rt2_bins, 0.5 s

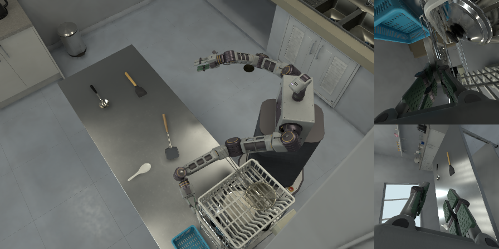R 678 -261 367, 92 12 -37, -38 11 -92, 44. L 545 708 227, -55 82 -17, -83 -55 2, 9. Camera 411 1201 2026, 13 -50 -85, -98 -17 -5

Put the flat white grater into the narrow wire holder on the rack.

0 128 128 128 128 128 128 154 126 128 83 130 127 126 255
